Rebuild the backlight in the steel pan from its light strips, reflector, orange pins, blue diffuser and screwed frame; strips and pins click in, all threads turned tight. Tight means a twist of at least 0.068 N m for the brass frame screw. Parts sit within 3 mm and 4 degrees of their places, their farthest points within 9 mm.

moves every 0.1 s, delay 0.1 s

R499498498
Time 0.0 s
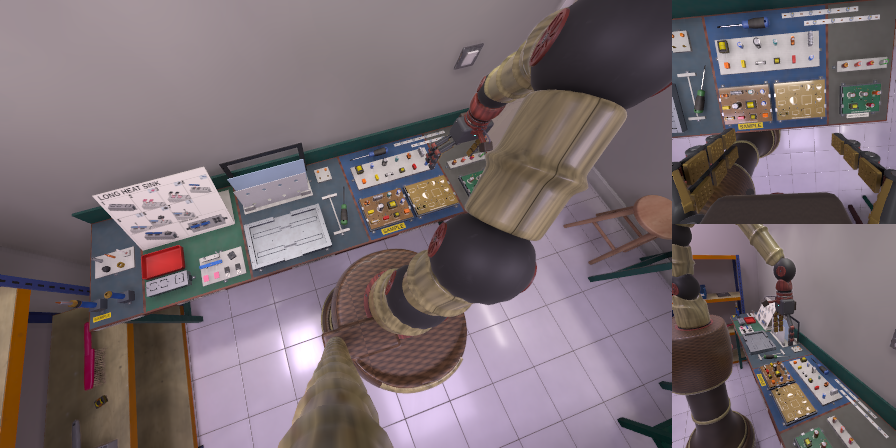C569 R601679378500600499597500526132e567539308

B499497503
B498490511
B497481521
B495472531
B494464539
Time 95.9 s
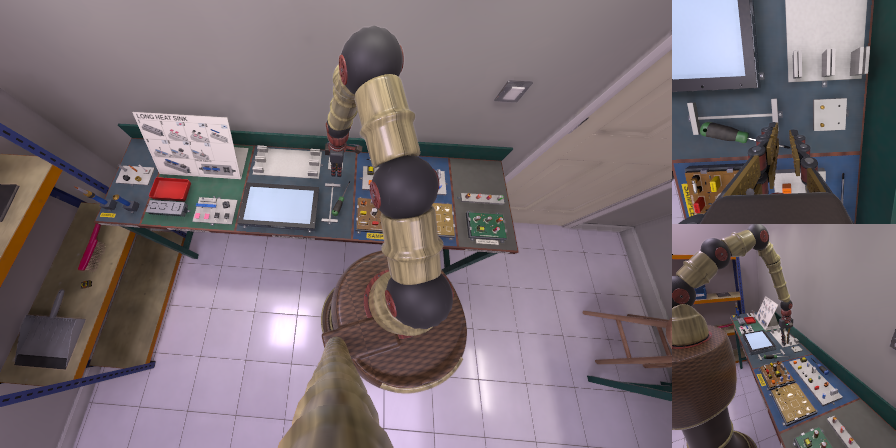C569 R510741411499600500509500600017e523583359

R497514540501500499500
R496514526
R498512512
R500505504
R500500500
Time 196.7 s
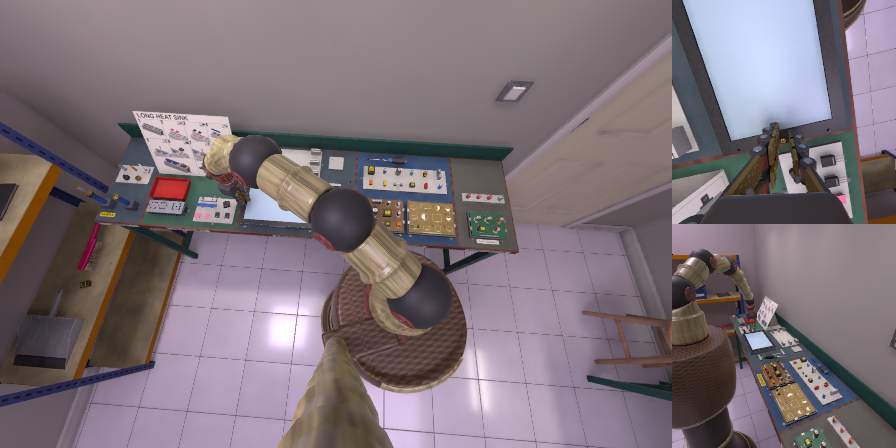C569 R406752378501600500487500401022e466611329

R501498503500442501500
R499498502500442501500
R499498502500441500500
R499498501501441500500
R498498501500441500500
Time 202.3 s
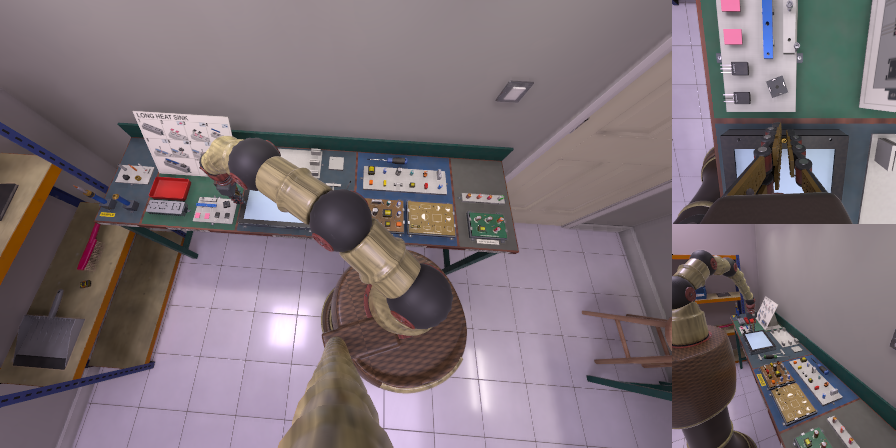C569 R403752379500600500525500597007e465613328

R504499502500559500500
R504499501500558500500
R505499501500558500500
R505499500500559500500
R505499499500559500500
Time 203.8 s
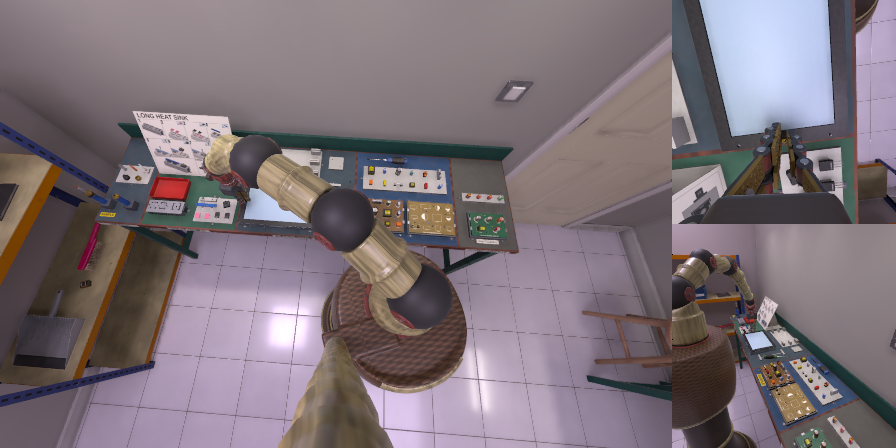C569 R406752378501600500473500404013e466611329

R501497502500445500500
R501498502500441500500
R500498502500441500500
R499498502500441500500
R498498502500441500500
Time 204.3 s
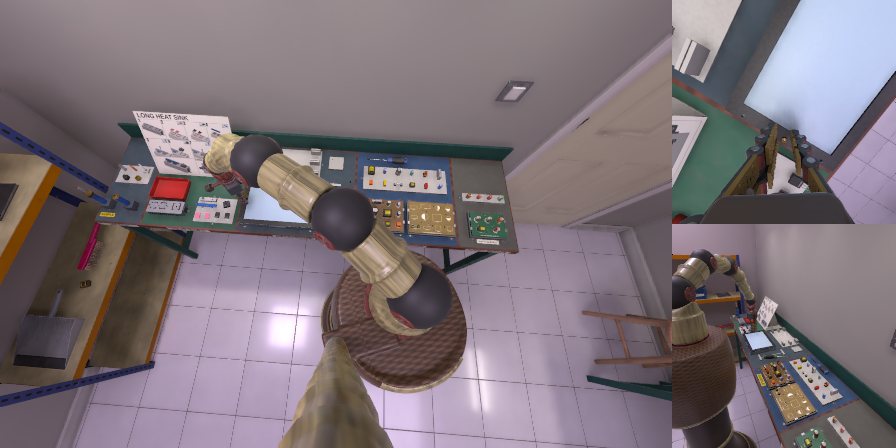C569 R406752380500600500567500426020e467612329

R498498501500442500500
R497498500500442501500
R497497499500441501500
R498497498501441500500
R499498498501442500500
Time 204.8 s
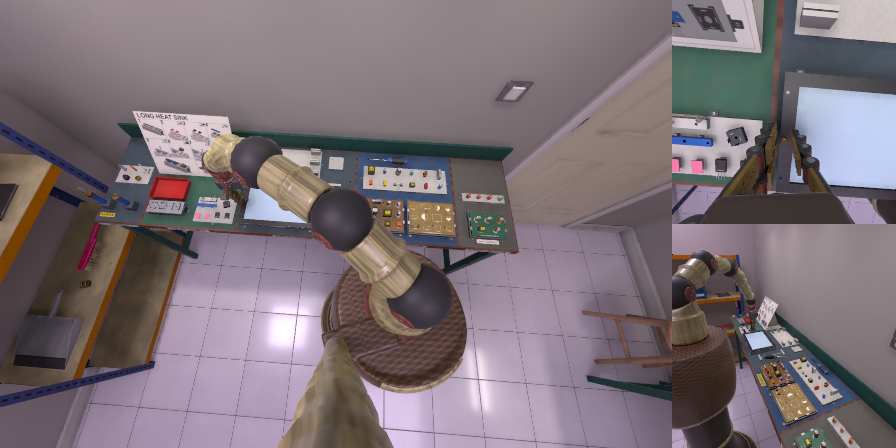C569 R404752380500600500597500526020e466613329

R499498497500442500500
R499498497500441500500
R500498496500441500500
R501498495500442500500
R502498496500442500500
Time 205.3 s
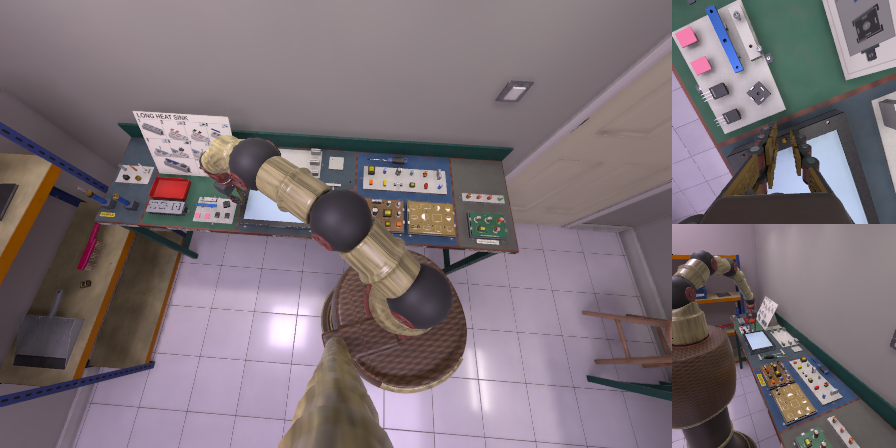C569 R403752379500600500521500598020e465613328

R502498496500441500500
R503498496500441500500
R503498496500442501500
R504498497500442501500
R505498498501441500500
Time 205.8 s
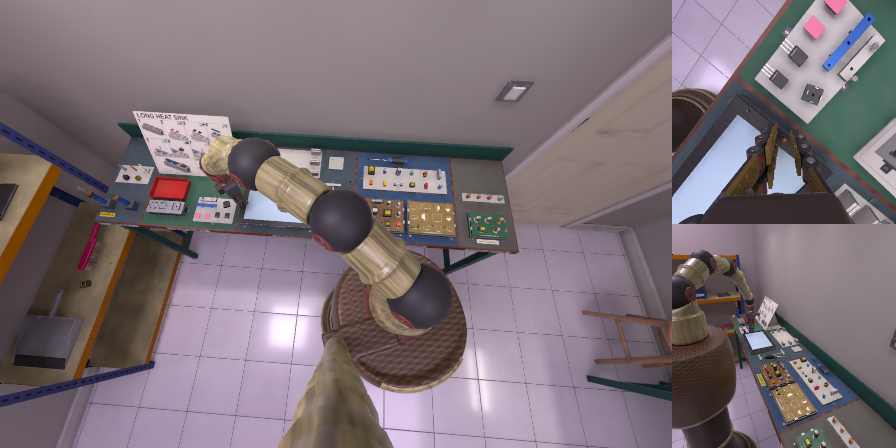C569 R403752377500600499423500564020e466612328

R505498499501441500500
R504498499500442500500
R505498500500442500500
R505498500500446500500
R503498500500466500500
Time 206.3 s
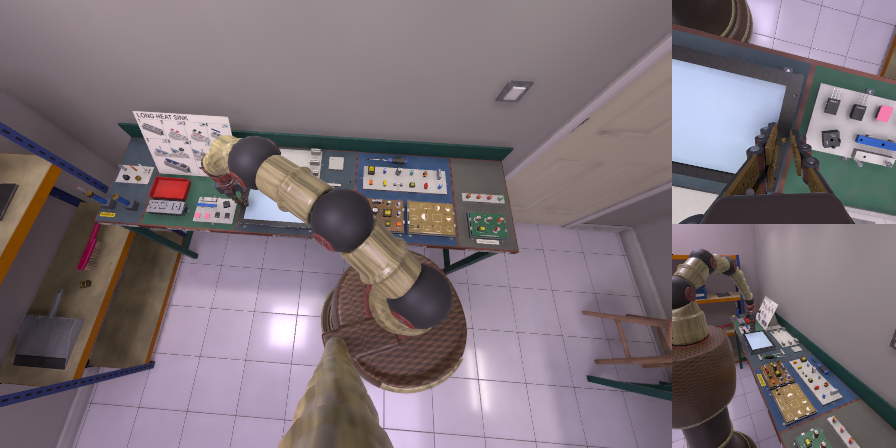C569 R405752377500600500408500461020e466611328

R502498499500487500500
hold
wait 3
R501499499
hold
hold
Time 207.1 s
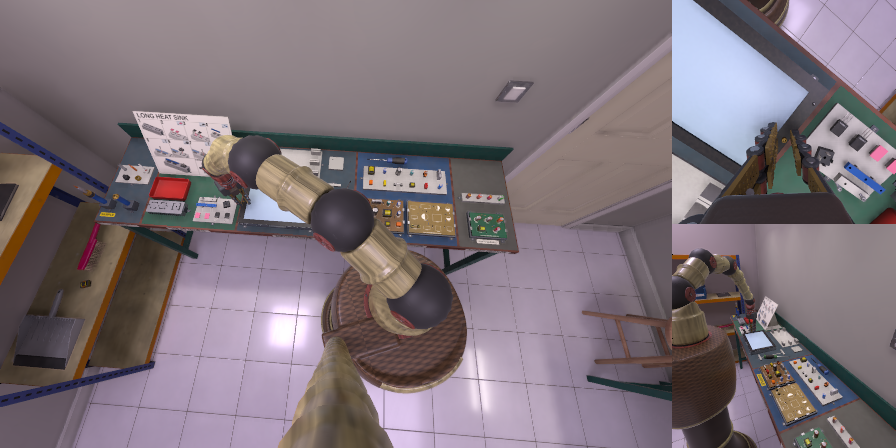C569 R405752377501600500418500443020e466611328

R501498499
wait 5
R502498499500501500490
R502498499500501500490
R501498499500501501480
hold
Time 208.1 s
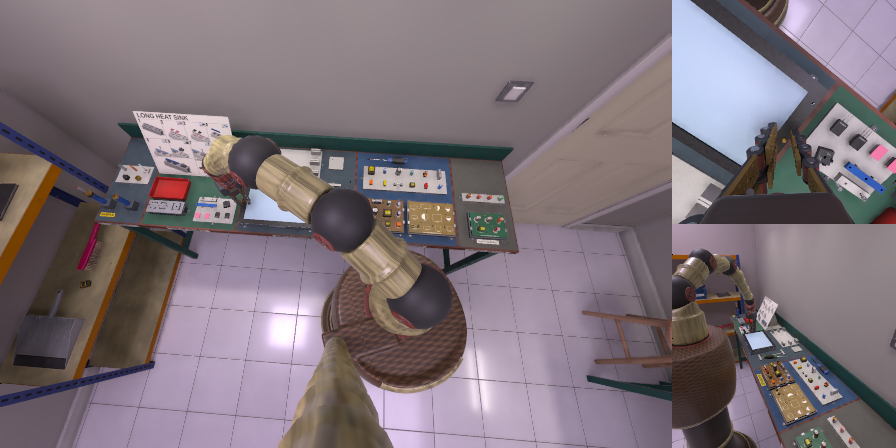C569 R406752377500600500417500444020e466611328

hold
R501498500500504500500
R500498499500524500500
R499498498500545500500
R498498498500555500500
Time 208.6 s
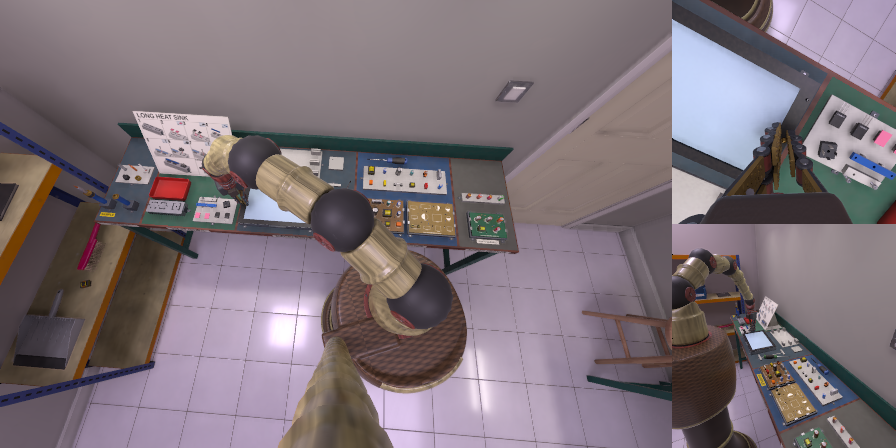C569 R405752377500600500403500476008e466611328

R498498499500555500500
R499498499500542500500
R500498499500528500500
R500498500500521500500
R500498500500519501500
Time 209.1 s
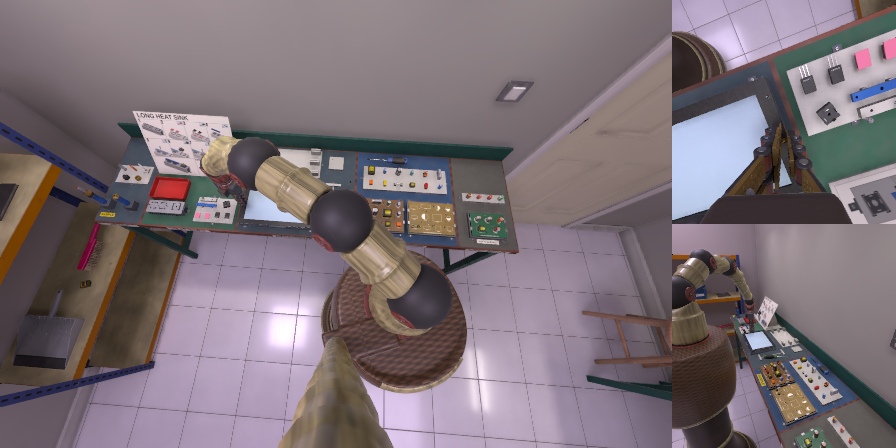C569 R404752377501600500411501545007e465612327

R500498500500519501500
R500498500500522500500
R500498501500536500500
R500498501500550500500
R500498502500557501500
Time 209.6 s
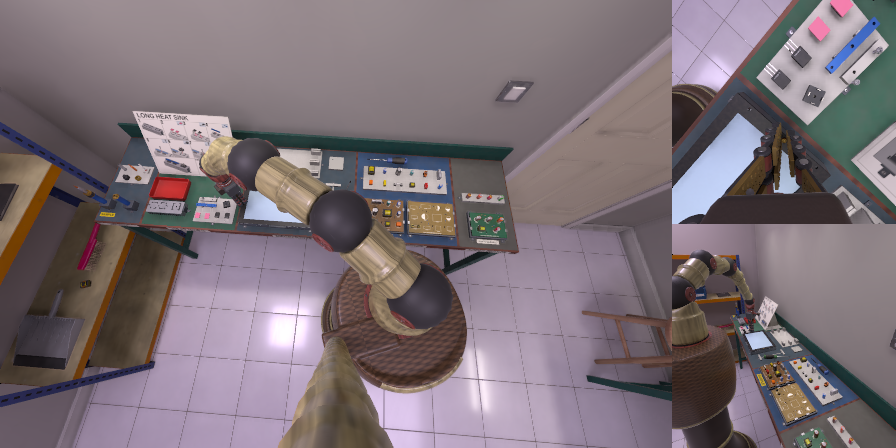C569 R403752378500600500452500587007e465613328

R501498502500558501500
R501498502500558500500
R502498502500556500500
R502498501500543500500
R502498500500528500500
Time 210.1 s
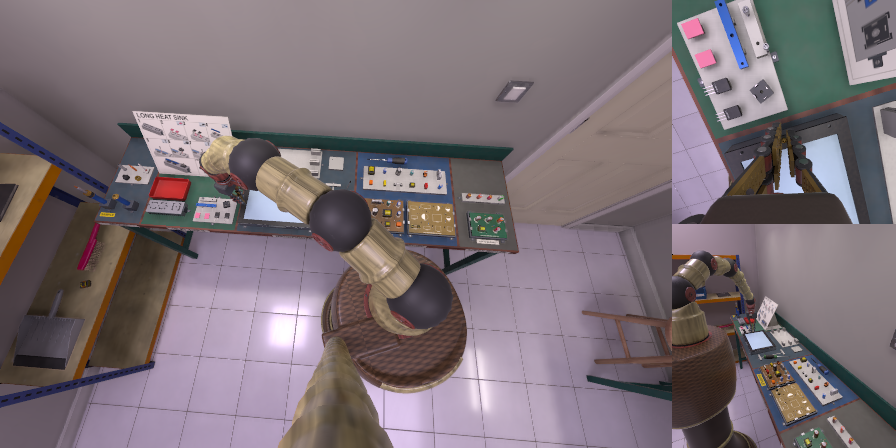C569 R403752379500600500547500588007e465613328

R502498500500521501500
R502498500500519501500
R502498500500519500500
R502498500500519500500
R502498499500519500500
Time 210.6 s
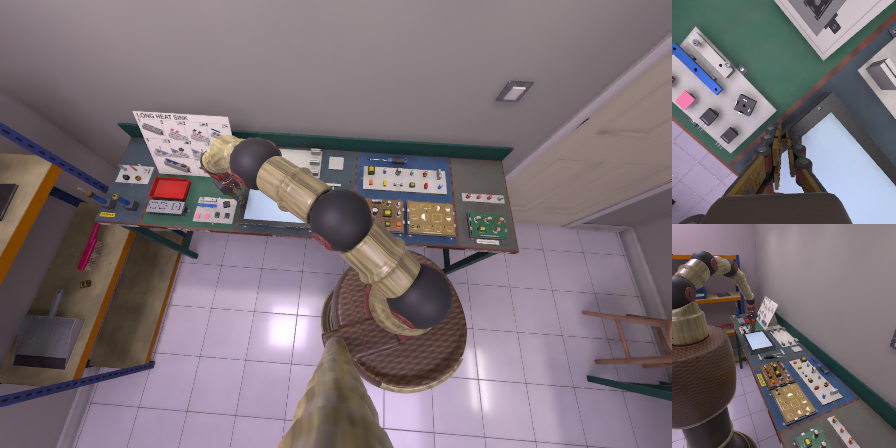C569 R403752380500600500576500565007e466614329

R502498499500519500500
R502498499500520500500
R502498499500520500500
R502498499500519500500
R502498499500522500500
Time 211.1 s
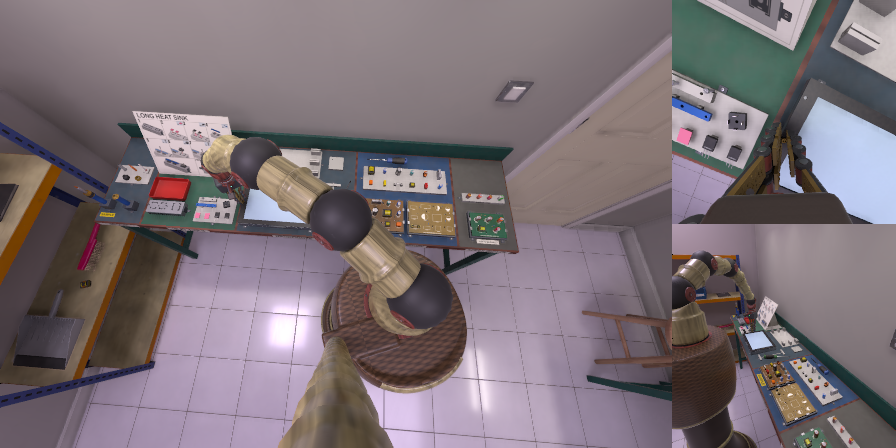C569 R404752380500600500594500533007e466613329

R503498499500535500500
R502498499500500500500
hold
hold
hold
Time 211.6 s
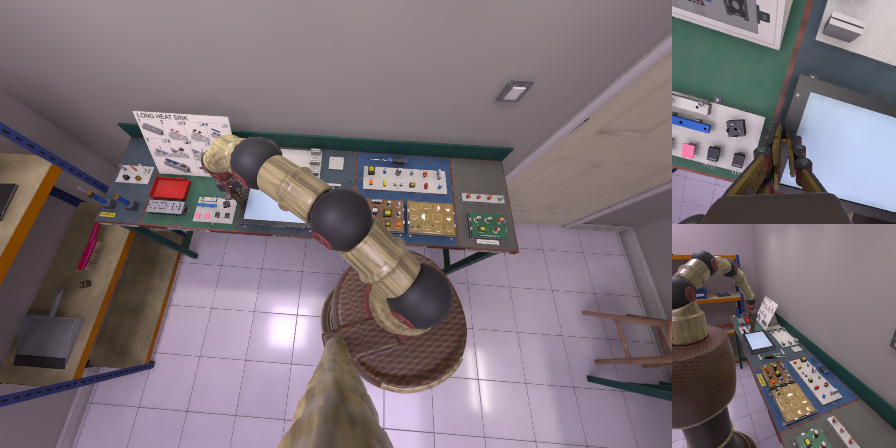C569 R404752381500600500597500525007e466613329

hold
R502498499500503500500
R502498499500516500500
R503497499500531501500
R504497499500539501500
R504497499500541500500
